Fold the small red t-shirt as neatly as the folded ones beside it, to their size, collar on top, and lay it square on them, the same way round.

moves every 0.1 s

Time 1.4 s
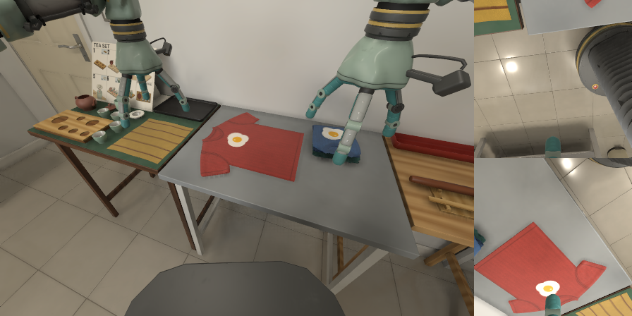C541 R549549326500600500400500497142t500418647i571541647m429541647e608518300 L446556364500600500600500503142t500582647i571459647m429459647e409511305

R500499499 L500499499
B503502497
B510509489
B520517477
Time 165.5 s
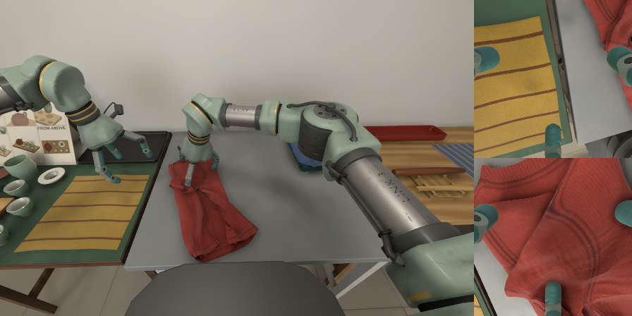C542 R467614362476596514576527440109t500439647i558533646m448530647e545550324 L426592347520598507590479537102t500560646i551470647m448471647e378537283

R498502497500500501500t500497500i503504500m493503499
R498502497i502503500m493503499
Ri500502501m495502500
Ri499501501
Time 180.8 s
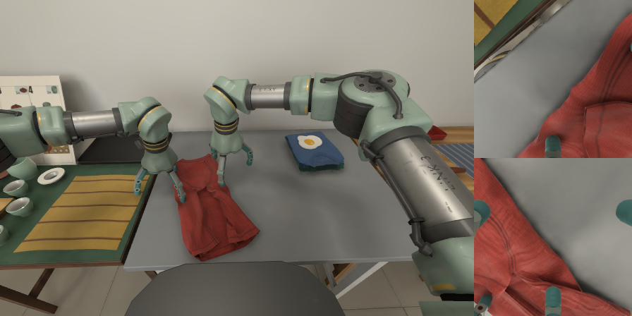C542 R496606357501600507571504430118t500433647i558534647m442534647e558536323 L447616346491600496510505599142t500579647i569460647m431460647e398545304

R492496450504511504500
R491496446503512504500i499499500m501499500
R491497444503512504500i498499500m502499500
R491497444503512504500t500508501i488493501m512493501
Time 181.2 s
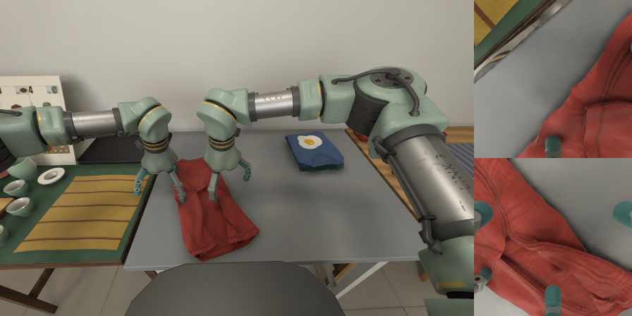C542 R493606341498599511562510422113t500435647i556532647m444532647e563535323 L447616346491600496510505599142t500579647i569460647m431460647e398545305

R491497445503512504500t500503500i496498500m504498500
R492497448503512504500t500503500i496498500m504498500 Lm503503501
R493498453503512504500t500500499 Lt500499500
R494498459503511504500t500501500i498499500m502499500
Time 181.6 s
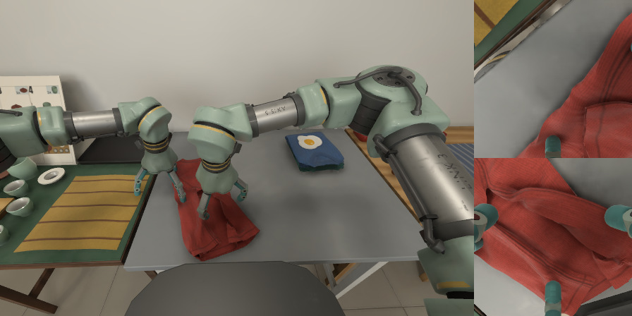C542 R490605326495599515551516415101t500440647i550529647m450529647e562535323 L447616346491600496510505599142t500580647i569460647m431460646e398545305

R495499467503511504500t500503500
R496499476503511504500i500500499m500500499
R498501485503509503500t500508500i491495500m509495500 Lt500499501
R499504492t500503500i499499500m501499500 L500502499
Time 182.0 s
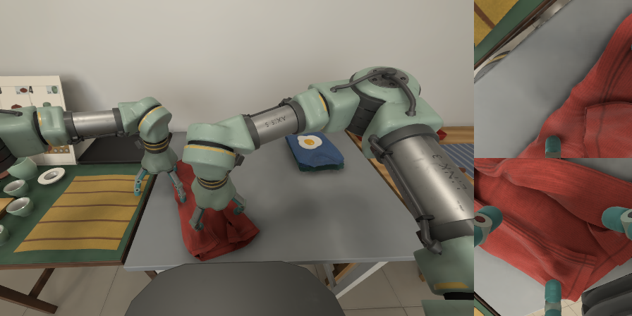C542 R489605318493598519540520411092t500445647i546526647m454527647e560535323 L447616346491600496510505599142t500580647i569460647m431460646e398545305

R500509496t500507500i491495500m509494500
R501514499t500499500i503502500m497502500
R501519499
R501522499m495503500 Lm503503502
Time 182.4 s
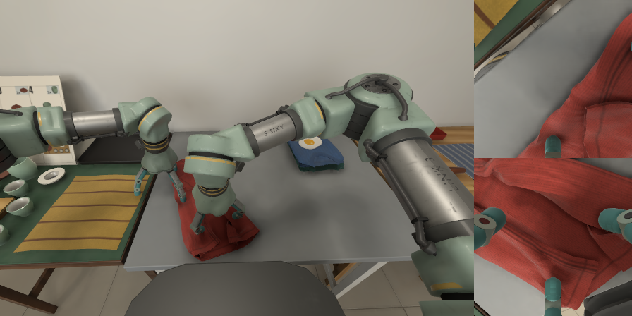C542 R489610318493598520539521410092t500446647i546527647m454527647e559538324 L447616346491600496510505599142t500580647i569460647m431460646e398545305

R501518499
R501511499
hold
R500501499
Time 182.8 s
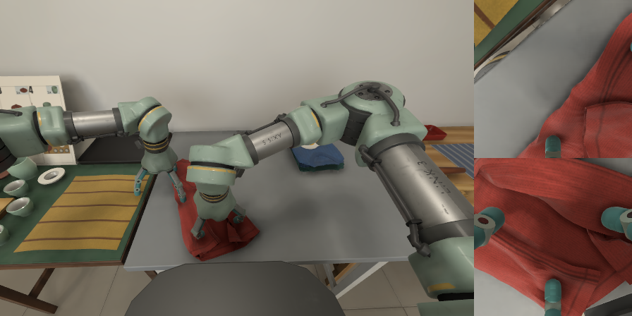C542 R489613318493598520539521410094t500445647i548528647m452527647e559541324 L447616346491600496510505599142t500579647i569460647m431460647e398545305

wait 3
Lt500500499
R501500500
R501502500
R501505499
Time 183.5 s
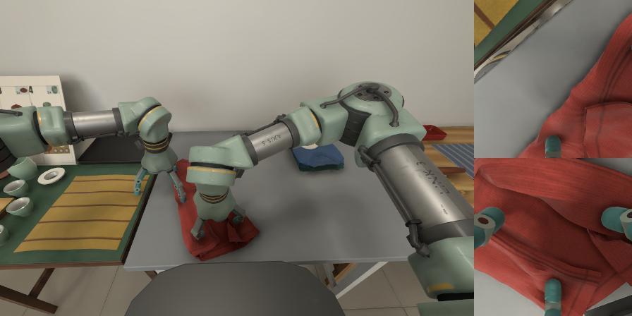C542 R489614318493598520539521411094t500445647i548528647m452527647e559541324 L447616346491600496510505599142t500580646i569460647m431460647e398545305

R501505499 Lm504503502
R501505499 Lt500500501
R501502499
Lt500499501
